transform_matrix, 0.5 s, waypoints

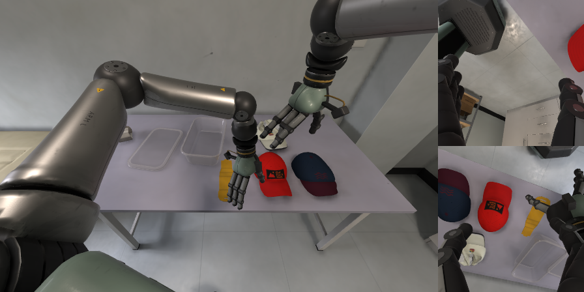R 571 -39 1145, 0 -1 -100, -70 71 0, 105, tips 0 -63 146, 23 102 129, 0 60 147, -23 102 129. L 483 54 934, -21 -23 -95, 89 -45 -8, 126, tips 0 76 145, 23 -74 147, 0 -74 147, -23 -74 147. Base. Head 22 41. Camera 136 29 1437, 69 28 -66, 37 -93 0
right matrix: -0.710 -0.704 -0.004 0.571 -0.704 0.710 -0.009 -0.039 0.009 -0.003 -1.000 1.145; gripper: 0.105; thumb: 0.000 -0.063 0.146; index: 0.023 0.102 0.129; middle: 0.000 0.060 0.147; ring: -0.023 0.102 0.129
left matrix: 0.406 0.891 -0.205 0.483 0.864 -0.447 -0.232 0.054 -0.298 -0.083 -0.951 0.934; gripper: 0.126; thumb: 0.000 0.076 0.145; index: 0.023 -0.074 0.147; middle: 0.000 -0.074 0.147; ring: -0.023 -0.074 0.147
base: 0.000 0.000 0.000
head: 0.379 0.723

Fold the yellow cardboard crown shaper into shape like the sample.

right matrix: 0.107 -0.994 0.004 0.580 -0.994 -0.107 -0.004 -0.057 0.004 -0.004 -1.000 1.074; gripper: 0.073; thumb: 0.000 -0.049 0.145; index: 0.023 0.103 0.129; middle: 0.000 0.039 0.140; ring: -0.023 0.103 0.129
left matrix: 0.406 0.892 -0.198 0.488 0.863 -0.446 -0.237 0.044 -0.299 -0.074 -0.951 0.933
